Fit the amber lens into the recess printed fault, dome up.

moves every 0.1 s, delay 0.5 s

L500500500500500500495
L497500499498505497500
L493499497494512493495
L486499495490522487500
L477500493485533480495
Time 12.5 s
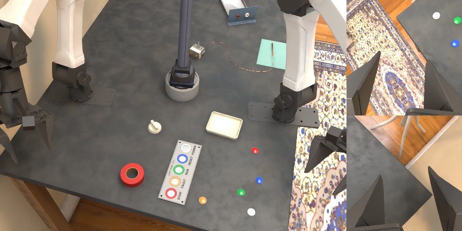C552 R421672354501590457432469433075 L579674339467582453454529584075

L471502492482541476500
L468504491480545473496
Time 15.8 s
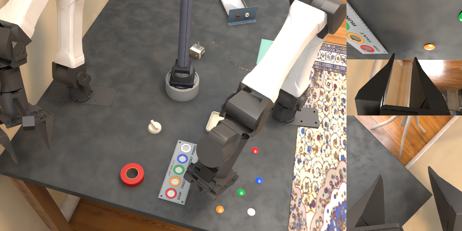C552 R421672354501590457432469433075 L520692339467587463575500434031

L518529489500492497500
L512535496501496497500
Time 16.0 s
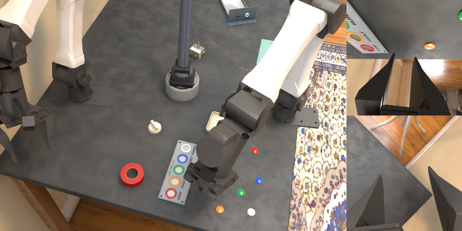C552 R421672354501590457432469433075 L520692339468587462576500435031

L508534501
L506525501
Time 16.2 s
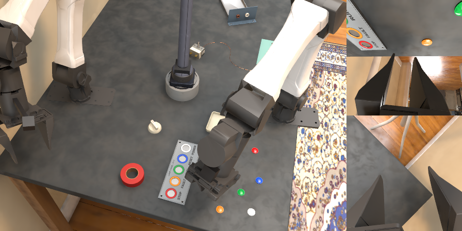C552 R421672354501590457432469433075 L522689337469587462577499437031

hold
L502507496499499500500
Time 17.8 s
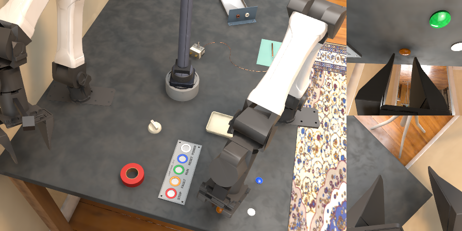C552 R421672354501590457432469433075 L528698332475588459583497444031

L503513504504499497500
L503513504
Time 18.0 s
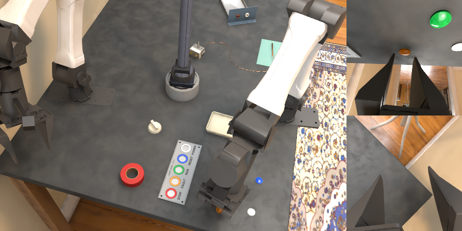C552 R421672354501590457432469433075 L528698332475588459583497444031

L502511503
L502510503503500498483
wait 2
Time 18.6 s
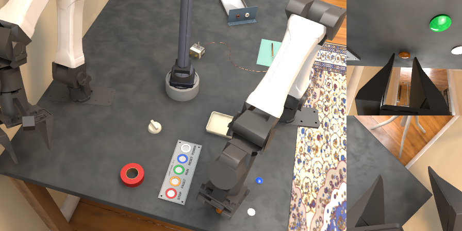C552 R421672354501590457432469433075 L528699332476588460583497444031

hold
L496492506502502499500
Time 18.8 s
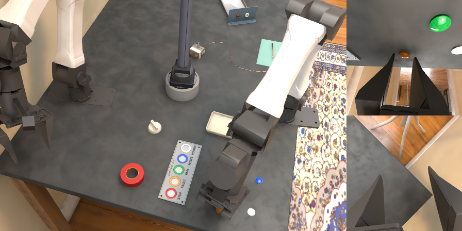C552 R421672354501590457432469433075 L528699333476588460582497444019

L488476510501506500500
L475466519502510499500
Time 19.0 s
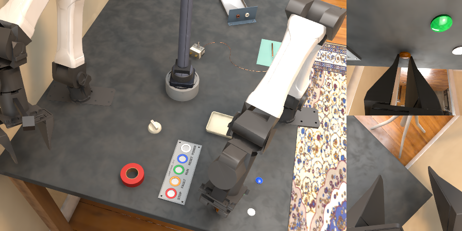C552 R421672354501590457432469433075 L528699333476588460582497444017

L460460526502515498500
L447465532502517498500
L443477536502518498500
L445493536502518498500
L452509533503517498500
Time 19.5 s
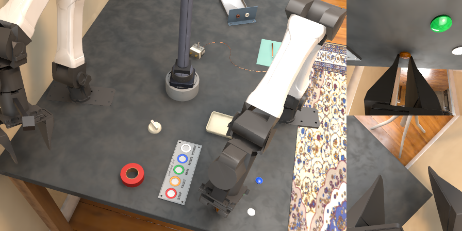C552 R421672354501590457432469433075 L527699334476589462582497442017

L467524528504513496500
L481529523505508495500
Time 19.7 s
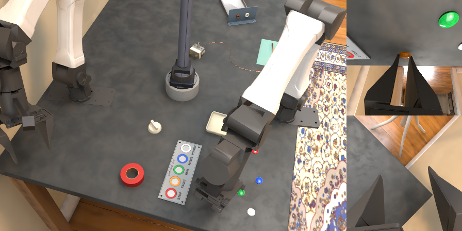C552 R421672354501590457432469433075 L523695336474590464579497438017

L489524515503505496500
L493518509502502498500
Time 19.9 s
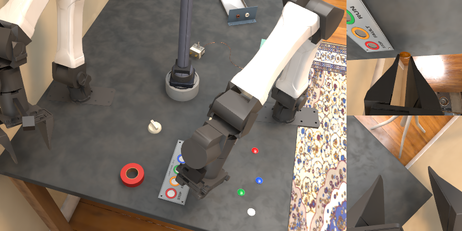C552 R421672354501590457432469433075 L513689340469589465572498430017

L495512504
hold
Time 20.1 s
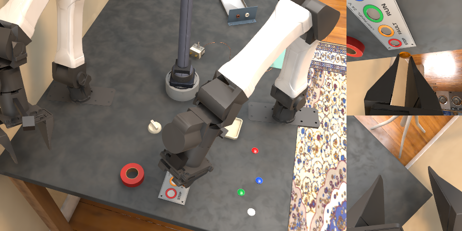C552 R421672354501590457432469433075 L505688345466589469565498424017

hold
hold
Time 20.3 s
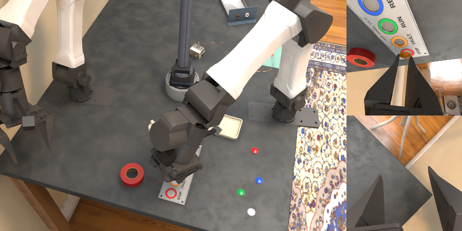C552 R421672354501590457432469433075 L502693349468591473560498420017

L494508502502500501500
L492508501502501502500
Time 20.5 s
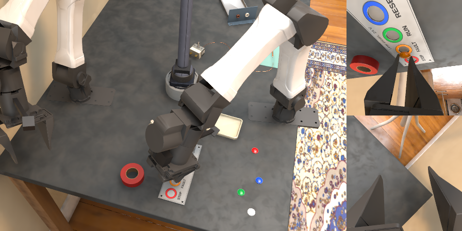C552 R421672354501590457432469433075 L501695351469592475559498419017

L495510501502500501500
L499510501502500499500
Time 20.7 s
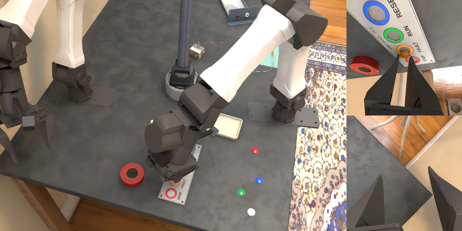C552 R421672354501590457432469433075 L501695351468591475559498419017

L501509501502500498500
hold
hold
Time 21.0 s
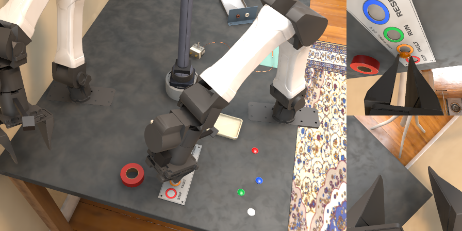C552 R421672354501590457432469433075 L500695351468591475559498419017

hold
L499505504503500500500
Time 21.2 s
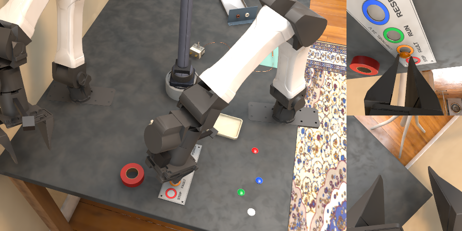C552 R421672354501590457432469433075 L500696351468591475559498419017

L498505505
L499506504503500499500
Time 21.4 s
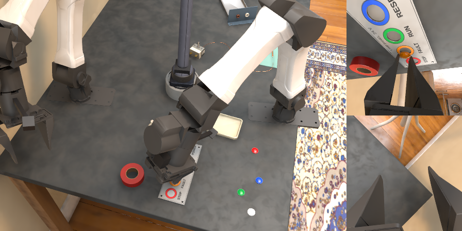C552 R421672354501590457432469433075 L500696351468591475559498419017

L501508502502500498500
L502511502502499497500
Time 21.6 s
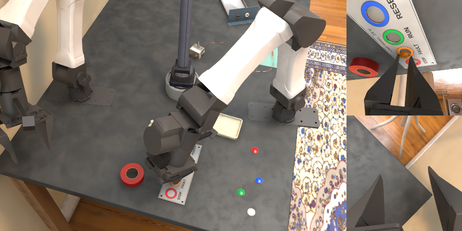C552 R421672354501590457432469433075 L500697351468592475559498419017

L503513502503499496500
hold
L502510502
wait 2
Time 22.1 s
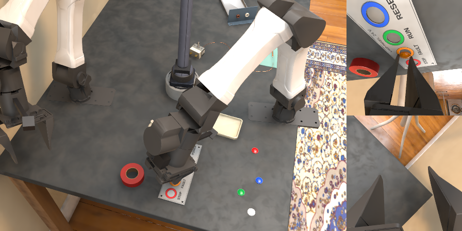C552 R421672354501590457432469433075 L500697351469592476559498419017

L502510502502500497508
hold
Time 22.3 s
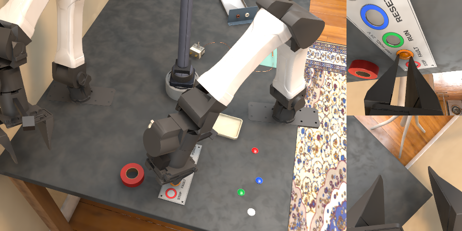C552 R421672354501590457432469433075 L501698351469592476559498419017

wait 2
L501501501501499499500
L499486499499499501500
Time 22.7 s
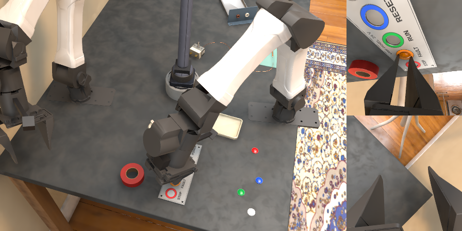C552 R421672354501590457432469433075 L501698351469592476559498419017

L500471500499499502510
L504459503
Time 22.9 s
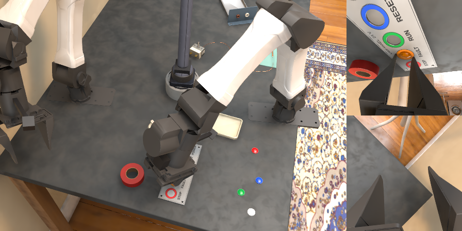C552 R421672354501590457432469433075 L500698351469592476559498419025

L508448507498499503510
L512440510
L517446514498499502505
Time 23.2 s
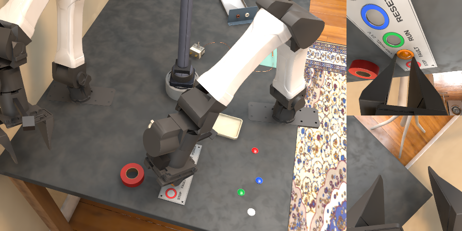C552 R421672354501590457432469433075 L500698351469592476559498419025

L522460516500499499500
L521475516
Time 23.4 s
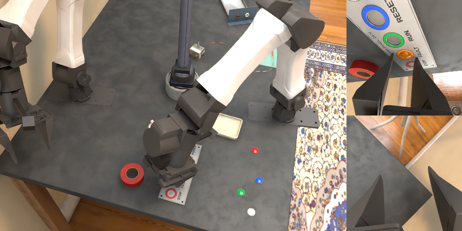C552 R421672354501590457432469433075 L501697351470592477559498419035

L517487513
hold
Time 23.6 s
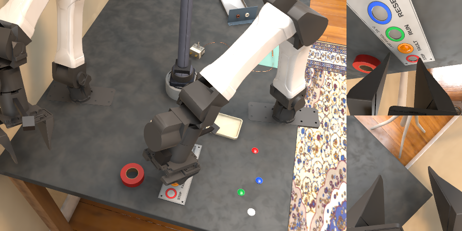C552 R421672354501590457432469433075 L502689352468592475559499419045

hold
hold
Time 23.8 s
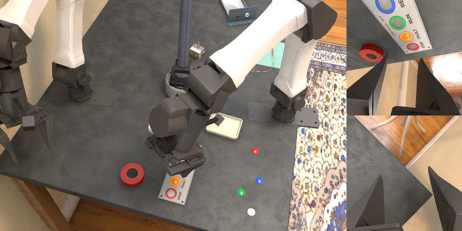C552 R421672354501590457432469433075 L504682353466591474559499419050

hold
hold
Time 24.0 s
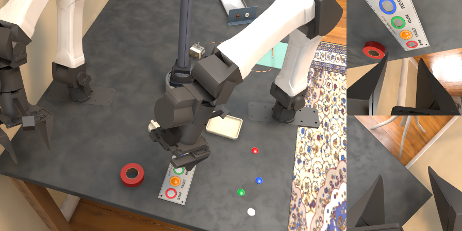C552 R421672354501590457432469433075 L506680355467591475559499419050

L503495503500499500500
hold
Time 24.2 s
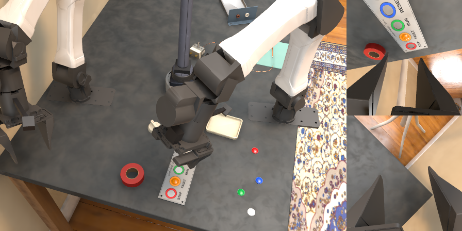C552 R421672354501590457432469433075 L507680356469592476559499419050

hold
hold
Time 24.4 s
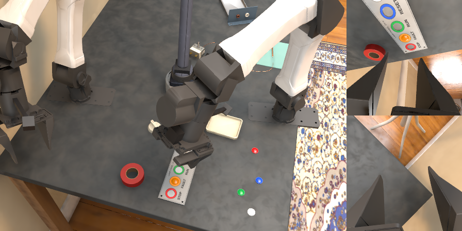C552 R421672354501590457432469433075 L508680356469592476559499419050

hold
hold
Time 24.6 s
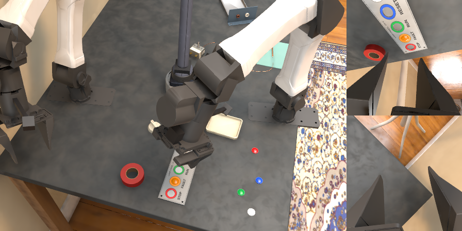C552 R421672354501590457432469433075 L508680356469592476559499419050

hold
hold
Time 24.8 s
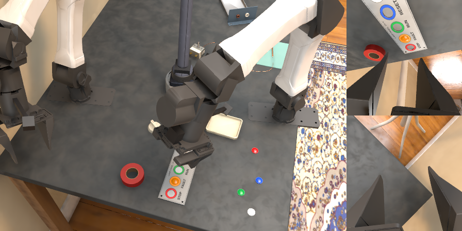C552 R421672354501590457432469433075 L508680356469592476559499419050

hold
hold
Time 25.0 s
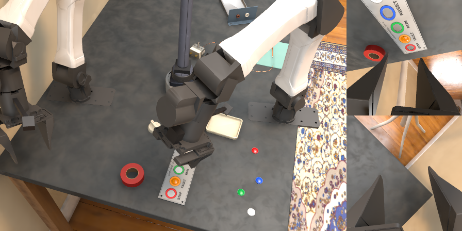C552 R421672354501590457432469433075 L508680356469592476559499419050

done
